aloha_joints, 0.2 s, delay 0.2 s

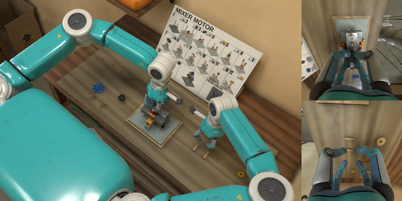R joints 95 69 -90 108 103 -77 99, 446 -268 120, -1 1 -100, 73 -68 -1, 37, tips 0 -25 123, 24 0 123, 0 25 123, -25 0 124. L joints 108 19 -83 80 -72 83 -54, 414 -54 161, 0 -1 -100, -71 -70 1, 9, tips 0 11 122, 11 0 123, 0 -11 123, -11 0 122. Torso joints 437. Base. Camera -55 -352 1034, 45 31 -84, 64 -77 6
[1.886, 0.332, -1.447, 1.403, -1.254, 1.443, -0.940, 0.07, 0.000, 0.011, 0.122, 0.011, 0.000, 0.123, 0.000, -0.011, 0.123, -0.011, 0.000, 0.122, 1.656, 1.200, -1.579, 1.885, 1.792, -1.343, 1.720, 0.29, 0.000, -0.025, 0.123, 0.024, 0.000, 0.123, 0.000, 0.025, 0.123, -0.025, 0.000, 0.124, 0.437, 0.000, 0.000, 0.000]

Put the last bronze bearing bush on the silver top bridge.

[1.889, 0.334, -1.445, 1.414, -1.253, 1.443, -0.929, 0.00, 0.000, -0.001, 0.115, -0.008, 0.002, 0.111, -0.001, 0.006, 0.113, 0.007, 0.002, 0.112, 1.656, 1.201, -1.579, 1.887, 1.792, -1.343, 1.721, 0.29, 0.000, -0.025, 0.123, 0.025, 0.000, 0.123, 0.000, 0.025, 0.123, -0.025, 0.000, 0.123, 0.437, 0.000, 0.000, 0.000]
